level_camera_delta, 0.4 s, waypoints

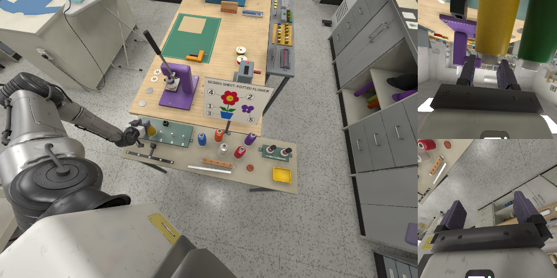R 411 291 -102, 0 100 0, 77 0 -63, 94. L -386 740 392, 17 54 83, -98 0 20, 43. Base. Head 39 69. Camera 894, 0 93 36, 100 0 0

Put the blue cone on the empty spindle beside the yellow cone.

L495472473499500501500 B500500500
